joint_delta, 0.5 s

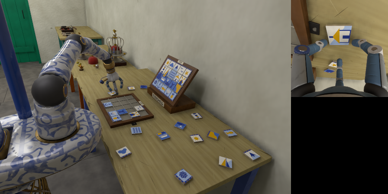R joints -69 69 -27 58 22 46 -31, 459 523 26, 23 7 -97, 19 97 11, 72, tips 0 -44 147, 38 22 147, -38 22 147. Torso joints 584. Base. Camera 91 -673 626, 40 79 -47, 90 -43 4

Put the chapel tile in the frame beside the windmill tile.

R503510502493500495502478t500510499i489493498m511493499 B500500500
